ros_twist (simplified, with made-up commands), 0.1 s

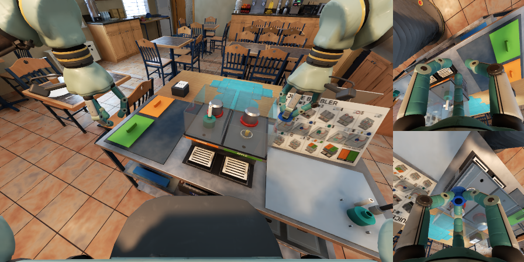R 443 -297 353, 0 0 -100, 24 97 0, 19, tips 0 -17 146, 16 9 145, -16 8 145. L 408 253 365, 1 0 -100, 37 93 0, 30, tips 0 23 147, 20 -11 147, -20 -12 147. Base. Camera 106 0 615, 69 0 -72, 0 -100 0

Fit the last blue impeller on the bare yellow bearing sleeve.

right_twist: {linear: {x: 0.139, y: 0.175, z: -0.065}, angular: {x: -0.01, y: -0.06, z: -0.14}}
right_gripper: {position: 0.004}
right_thumb: {thumb_x: 0.000, thumb_y: 0.000, thumb_z: 0.000}
right_index: {index_x: 0.000, index_y: 0.000, index_z: 0.000}
right_middle: {middle_x: 0.000, middle_y: 0.000, middle_z: 0.000}
left_twist: {linear: {x: 0.002, y: 0.004, z: -0.001}, angular: {x: 0.00, y: 0.00, z: 0.00}}
left_gripper: {position: 0.030}
left_thumb: {thumb_x: 0.000, thumb_y: 0.000, thumb_z: 0.000}
left_index: {index_x: 0.000, index_y: 0.000, index_z: 0.000}
left_middle: {middle_x: 0.000, middle_y: 0.000, middle_z: 0.000}
cmd_vel: {linear: {x: 0.000, y: 0.000}, angular: {z: 0.00}}
